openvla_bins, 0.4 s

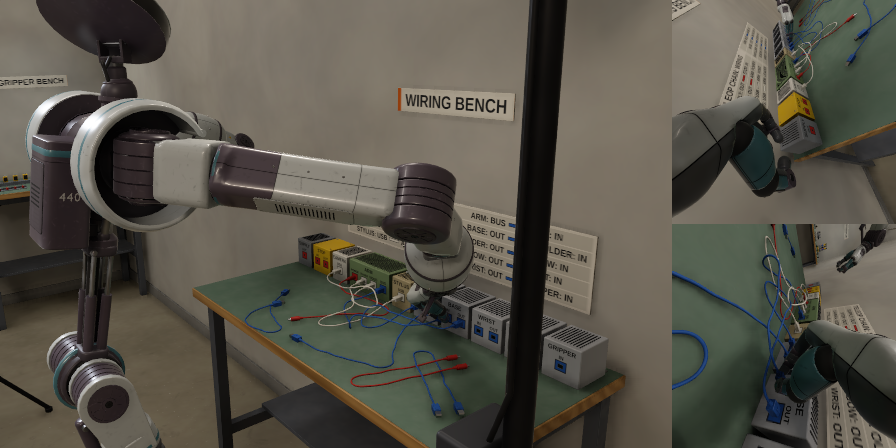R 278 246 1654, 55 59 59, -60 -21 77, 0, tips 22 44 153, 24 74 155, 9 56 79. L -206 -63 2229, 25 80 54, -80 -14 59, 15, tips 24 -34 133, 26 -83 135, 9 -54 93. Base. Camera 739, -2 -96 -27

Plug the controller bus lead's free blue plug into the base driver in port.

132 127 131 128 128 128 0 128 128 128 128 128 128 128 128 128 128 128 128 128 128 128 30 128 128 128 128 128 128 128 128 128 128 128 128
